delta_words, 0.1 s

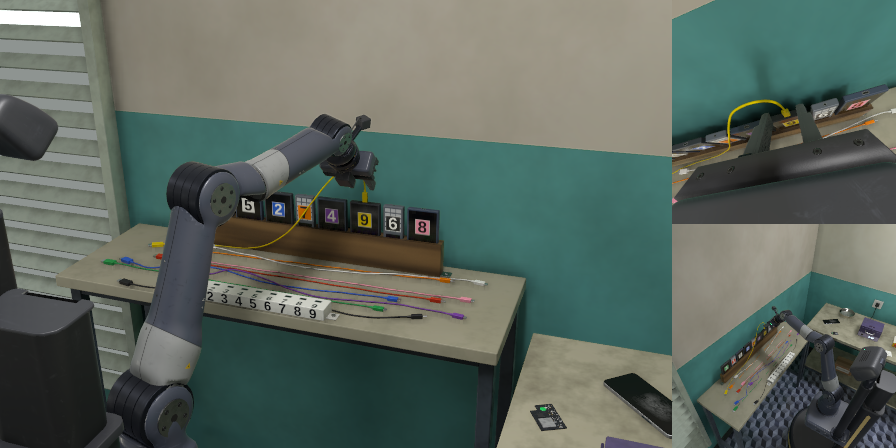R 42 582 1644, 29 69 67, 92 -1 -39, 36. Base. Camera 1639, -1 38 92, 100 2 0

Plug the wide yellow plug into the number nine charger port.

R left 13 up 43 away 4 cw 2 tipright 2 open 10 B500500500
